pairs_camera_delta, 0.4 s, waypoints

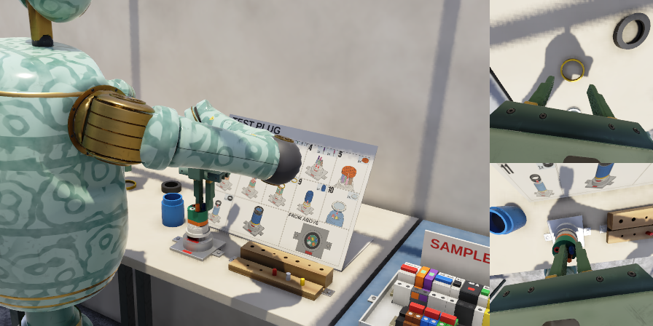R -96 96 1458, -1 93 37, 88 18 -44, 17. L -359 0 1805, -3 93 37, 53 33 -78, 64. Base. Camera 748, 2 -93 -37

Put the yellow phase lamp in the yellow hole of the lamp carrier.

R: position x=+0 y=-4 z=-1 rotation rx=+0.0 ry=+0.0 rz=+0.0 grip=+7 | L: position x=+0 y=+0 z=+0 | base forward=+0 left=+0 turn_left=+0.0
